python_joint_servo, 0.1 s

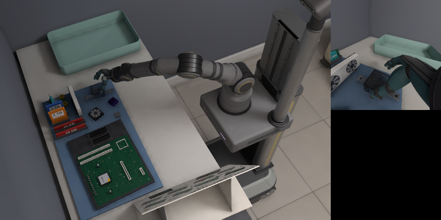R joints 3 50 -39 89 11 6 77, 560 -351 81, 57 -4 -82, -8 -100 0, 74, tips 13 -4 105, 20 82 106, 5 83 105. Torso joints 515. Base. Camera 729 776 1398, -23 -53 -81, -90 43 -2
arm.servo_j([0.049, 0.872, -0.684, 1.547, 0.194, 0.111, 1.338])
arm.gripper.move(0.074)
arm.move_thumb(0.013, -0.004, 0.105)
arm.move_index(0.020, 0.082, 0.106)
arm.move_middle(0.005, 0.083, 0.105)
torso.move(0.515)
base.move(0.000, 0.000, 0.000)

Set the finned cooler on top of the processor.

arm.servo_j([0.059, 0.951, -0.674, 1.501, 0.215, 0.089, 1.361])
arm.move_thumb(0.013, -0.003, 0.105)
